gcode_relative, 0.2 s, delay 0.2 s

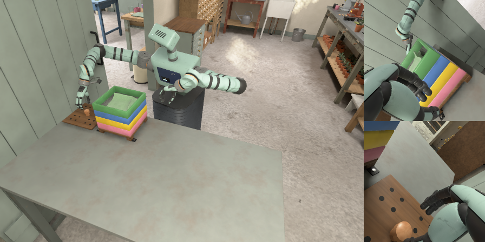R 641 -300 97, 0 1 -100, 98 18 0, 52, tips 13 7 104, 18 72 105, 4 71 105. L 496 191 221, 16 -15 -97, -15 97 -18, 19, tips 13 -24 104, 17 -55 105, 4 -54 105. Base. Camera 1298 698 858, -69 -35 -63, -49 87 4

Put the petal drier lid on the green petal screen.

T1 G91 G1 X-1.0 Y0.0 Z-13.7
T2 G91 G1 X0.0 Y0.0 Z0.0 A0.0 B0.0 C0.0 S18.3
